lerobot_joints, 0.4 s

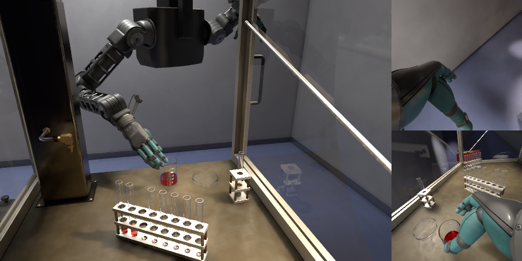R joints -20 44 17 109 63 -45 34, 493 -413 106, 27 58 -77, 91 -42 0, 76, tips 15 3 125, 21 92 126, 4 95 125, -12 94 122. L joints 145 43 -107 131 106 -99 128, 364 148 445, 1 -12 -99, -67 -74 9, 96, tips 15 12 123, 21 -106 124, 4 -106 125, -13 -107 122. Torso joints 435. Camera 1180 -842 501, -71 60 -36, 64 77 0
{"right_j1.pos": -20.4, "right_j2.pos": 44.5, "right_j3.pos": 17.0, "right_j4.pos": 109.1, "right_j5.pos": 62.8, "right_j6.pos": -44.7, "right_j7.pos": 34.2, "right_grip.pos": 79, "right_thumb_x.pos": 15.1, "right_thumb_y.pos": 2.6, "right_thumb_z.pos": 124.8, "right_index_x.pos": 20.9, "right_index_y.pos": 92.3, "right_index_z.pos": 125.8, "right_middle_x.pos": 4.1, "right_middle_y.pos": 94.5, "right_middle_z.pos": 125.3, "right_ring_x.pos": -12.4, "right_ring_y.pos": 94.5, "right_ring_z.pos": 121.7, "left_j1.pos": 145.1, "left_j2.pos": 42.5, "left_j3.pos": -106.8, "left_j4.pos": 130.9, "left_j5.pos": 106.4, "left_j6.pos": -99.4, "left_j7.pos": 128.3, "left_grip.pos": 100, "left_thumb_x.pos": 15.0, "left_thumb_y.pos": 12.0, "left_thumb_z.pos": 123.1, "left_index_x.pos": 21.1, "left_index_y.pos": -105.6, "left_index_z.pos": 124.2, "left_middle_x.pos": 4.0, "left_middle_y.pos": -106.2, "left_middle_z.pos": 125.3, "left_ring_x.pos": -12.6, "left_ring_y.pos": -106.9, "left_ring_z.pos": 121.5, "t1.pos": 435.3}

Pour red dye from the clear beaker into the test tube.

{"right_j1.pos": -16.9, "right_j2.pos": 41.5, "right_j3.pos": 10.6, "right_j4.pos": 104.5, "right_j5.pos": 59.3, "right_j6.pos": -40.7, "right_j7.pos": 32.7, "right_grip.pos": 82, "right_thumb_x.pos": 15.1, "right_thumb_y.pos": 0.0, "right_thumb_z.pos": 124.2, "right_index_x.pos": 21.0, "right_index_y.pos": 93.2, "right_index_z.pos": 125.2, "right_middle_x.pos": 4.1, "right_middle_y.pos": 93.1, "right_middle_z.pos": 125.3, "right_ring_x.pos": -12.4, "right_ring_y.pos": 94.6, "right_ring_z.pos": 121.7, "left_j1.pos": 145.1, "left_j2.pos": 42.5, "left_j3.pos": -106.8, "left_j4.pos": 130.9, "left_j5.pos": 106.4, "left_j6.pos": -99.4, "left_j7.pos": 128.3, "left_grip.pos": 100, "left_thumb_x.pos": 15.0, "left_thumb_y.pos": 11.9, "left_thumb_z.pos": 123.1, "left_index_x.pos": 21.1, "left_index_y.pos": -105.6, "left_index_z.pos": 124.2, "left_middle_x.pos": 4.0, "left_middle_y.pos": -106.2, "left_middle_z.pos": 125.3, "left_ring_x.pos": -12.6, "left_ring_y.pos": -106.9, "left_ring_z.pos": 121.5, "t1.pos": 435.4}
